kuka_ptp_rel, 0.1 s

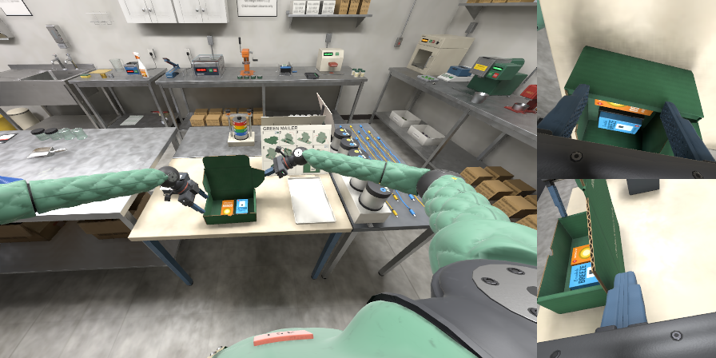R joints 54 54 -72 96 121 -41 -66, 794 -185 153, 17 84 -51, 98 -20 -1, 0. L joints 82 43 -110 97 107 -47 -59, 745 127 86, -10 -47 -88, 98 -20 0, 80. Torso joints 805. Base. Camera 142 -25 769, 69 -20 -69, -27 -96 0

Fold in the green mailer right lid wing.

R: PTP_REL {A1 0.10, A2 0.02, A3 -0.43, A4 0.68, A5 -0.37, A6 0.56, A7 0.67}
R: GRIP(25.9)
L: GRIP(80.2)
